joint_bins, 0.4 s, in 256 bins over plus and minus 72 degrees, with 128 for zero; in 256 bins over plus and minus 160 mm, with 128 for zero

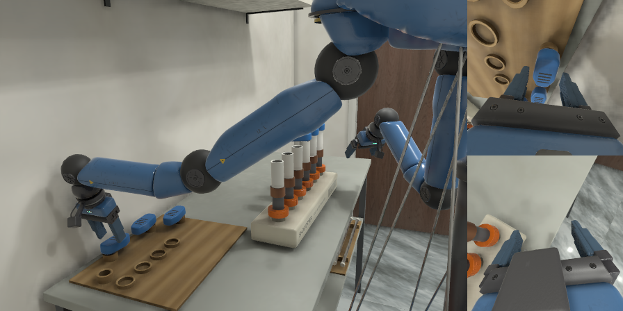R joints 24 -3 131 0 -83 0, 489 -398 146, 65 -29 -71, -40 -91 0, 94. L joints 41 49 47 19 -99 -98, 584 555 76, 17 -29 -94, 86 51 0, 57. Torso joints 600. Base. Camera -384 794 542, 80 -54 -27, -57 -82 -5

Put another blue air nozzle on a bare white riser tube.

128 128 128 128 128 128 255 128 128 119 128 136 126 156 128 128 128 128
